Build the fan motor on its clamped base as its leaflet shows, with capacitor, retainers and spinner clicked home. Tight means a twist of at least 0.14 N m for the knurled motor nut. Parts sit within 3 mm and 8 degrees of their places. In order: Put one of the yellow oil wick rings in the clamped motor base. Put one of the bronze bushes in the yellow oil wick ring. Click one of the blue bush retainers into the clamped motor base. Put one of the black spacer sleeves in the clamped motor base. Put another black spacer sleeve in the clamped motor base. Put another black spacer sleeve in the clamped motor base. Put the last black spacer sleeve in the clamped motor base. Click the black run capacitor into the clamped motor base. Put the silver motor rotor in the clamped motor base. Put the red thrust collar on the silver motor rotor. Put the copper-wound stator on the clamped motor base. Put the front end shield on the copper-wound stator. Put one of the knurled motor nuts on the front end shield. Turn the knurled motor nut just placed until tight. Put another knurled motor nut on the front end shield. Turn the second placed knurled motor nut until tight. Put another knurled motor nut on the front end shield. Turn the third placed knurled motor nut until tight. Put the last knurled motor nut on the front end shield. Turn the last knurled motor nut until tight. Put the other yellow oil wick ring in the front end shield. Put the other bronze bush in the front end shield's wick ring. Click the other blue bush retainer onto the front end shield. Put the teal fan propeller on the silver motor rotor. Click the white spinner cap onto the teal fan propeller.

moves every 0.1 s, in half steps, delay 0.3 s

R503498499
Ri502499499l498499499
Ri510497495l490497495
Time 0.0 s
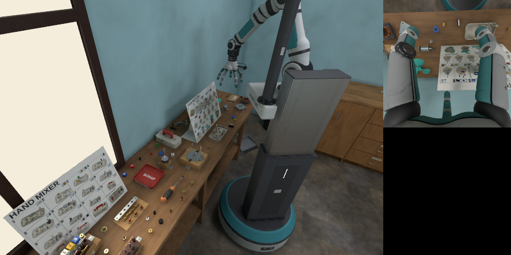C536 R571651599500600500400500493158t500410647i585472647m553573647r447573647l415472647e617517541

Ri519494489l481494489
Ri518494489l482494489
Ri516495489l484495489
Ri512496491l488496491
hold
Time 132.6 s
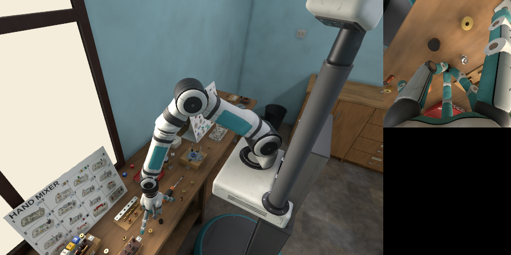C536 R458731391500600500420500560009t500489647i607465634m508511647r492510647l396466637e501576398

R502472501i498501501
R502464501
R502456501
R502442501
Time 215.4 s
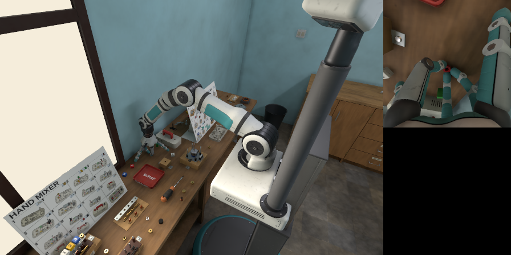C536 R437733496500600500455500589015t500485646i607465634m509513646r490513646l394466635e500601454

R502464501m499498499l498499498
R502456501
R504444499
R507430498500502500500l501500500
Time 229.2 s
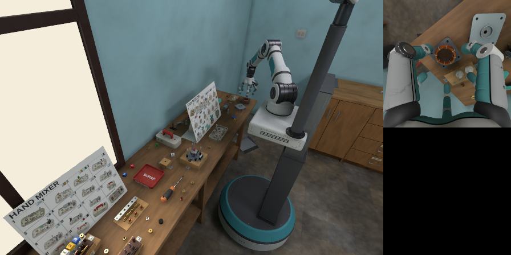C536 R628709671500600500411500545098t500443647i554483647m533546647r466546647l446483647e629589586

hold
R501518498
R501538498
R498546499
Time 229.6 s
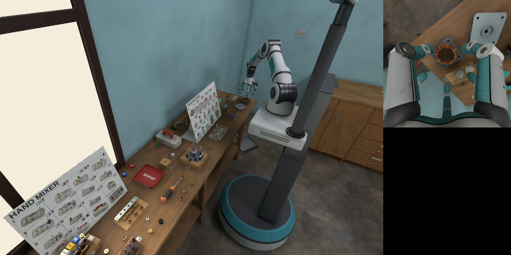C536 R628709671500600500411500545098t500443647i554483647m533546647r466546647l446483647e629589586

R500546500
R501540498
R501534496
R501526498
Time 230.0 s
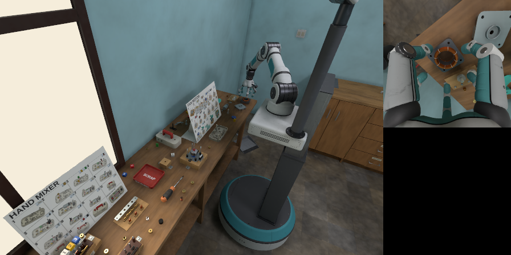C536 R628717671500600500411500545098t500443647i554483647m533546647r466546647l446483647e629594589

R501520498
R499516497
R501512498
hold
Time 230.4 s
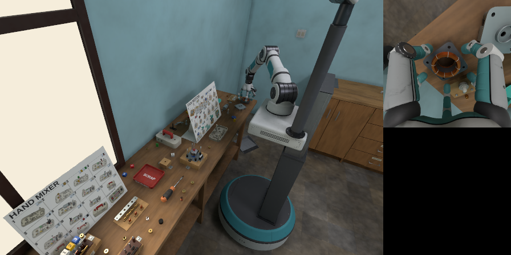C536 R628725671500600500411500545098t500443647i554483647m533546647r466546647l446483647e629600591

R501500496
Rt500502500i498500500m499499500r501499500l502500500
Rt500505500i495502500m497496500r503496500l505501500
Rt500505500
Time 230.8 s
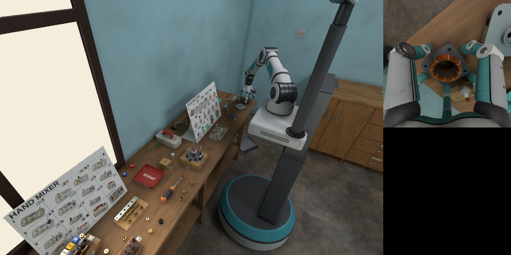C536 R628728671500600500411500545098t500443647i554483647m533546647r466546647l446483647e629602591

Rt500505500i495502500m497496500r503496500l505502500
Rt500505500i495501500m497496500r503496500l505502500
Rt500500499i495501500m497496500r503496500l505502500
Rt500499500i495501500m500499500r500500499l505502500
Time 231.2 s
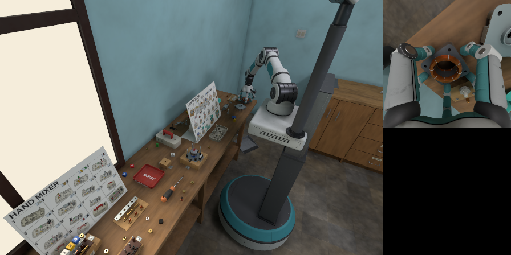C536 R628728671500600500411500545090t500447647i550484647m531543647r469543647l450484647e629602591

Ri500500499l501500500
Rt500510498i489504497m493490497r507490497l511503497
Rt500519496i477508493m485479493r515479494l523507493
Rt500524494i468510489m480472489r520472490l532510488
R501496498m484473490r516473490
